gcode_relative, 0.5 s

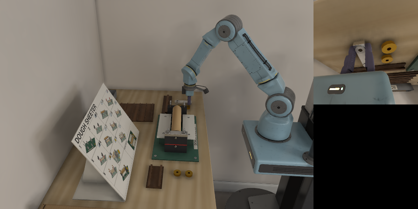R 463 -236 15, -1 0 -100, 0 100 0, 23. Base. Camera 521 1126 783, 8 -86 -50, -100 -9 -1

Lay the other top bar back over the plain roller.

G91 G1 X-0.2 Y0.2 Z32.4 A0.0 B0.0 C0.0 S15.0
